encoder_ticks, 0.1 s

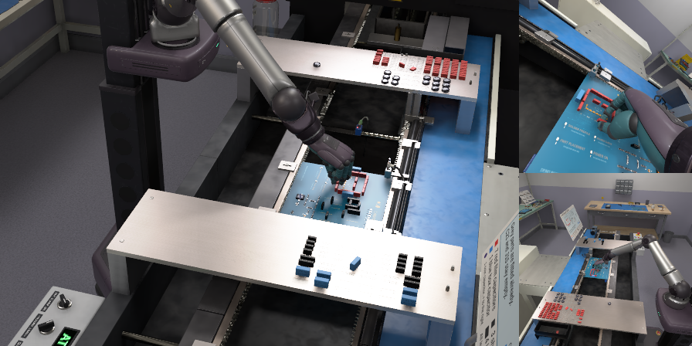R joints 55 62 24 70 21 24 -59, 614 -361 162, 5 7 -100, 100 -8 5, 0, tips 15 39 125, 16 55 125, 7 44 66, -10 41 59, -21 40 53. Torso joints 744. Base. Camera 823 -1840 1196, -22 79 -57, 96 27 1
2674,2748,2319,2844,2283,2324,1371,0,15,39,125,16,55,125,7,44,66,-10,41,59,-21,40,53,744,0,0,2048

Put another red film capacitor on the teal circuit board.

2674,2748,2318,2844,2283,2323,1372,0,16,44,123,17,50,124,6,44,66,-10,41,60,-21,40,53,744,0,0,2048
